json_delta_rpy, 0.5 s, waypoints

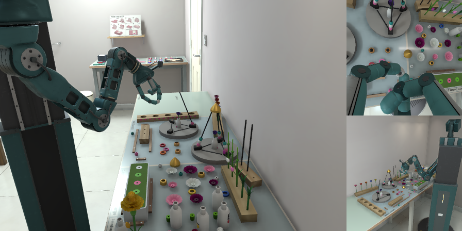R -17 469 272, 43 32 -84, 55 -83 -3, 17, tips 0 -16 147, -18 -11 99, -12 7 153. Base. Camera 952 -22 620, -80 47 -36, 52 86 -3

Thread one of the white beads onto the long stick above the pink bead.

{"arm": {"position": {"x": -0.3, "y": 0.9, "z": -0.2}, "rotation": {"roll": -0.1, "pitch": -0.3, "yaw": 0.1}, "grip": 0.01, "thumb": {"thumb_x": 0.0, "thumb_y": 12.8, "thumb_z": -7.8}, "index": {"index_x": -0.1, "index_y": 0.4, "index_z": 0.0}, "middle": {"middle_x": 14.3, "middle_y": -8.4, "middle_z": -8.6}}, "base": {"forward": -121.4, "left": 19.2, "turn_left": -18.5}}
